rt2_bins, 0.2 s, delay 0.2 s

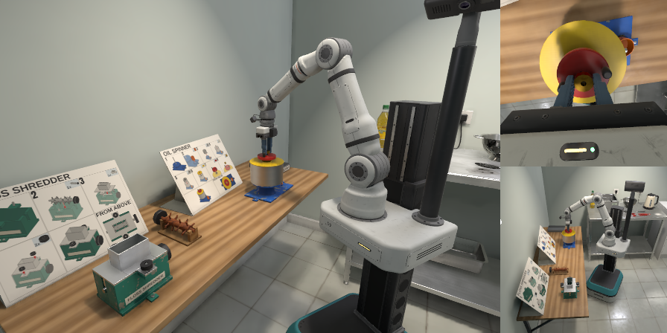R 167 -478 219, 0 -1 -100, -91 -41 1, 29. Base. Camera 797 574 542, -43 -85 -31, -89 46 -2

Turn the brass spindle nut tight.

0 128 129 127 128 128 211 153 128 128 128
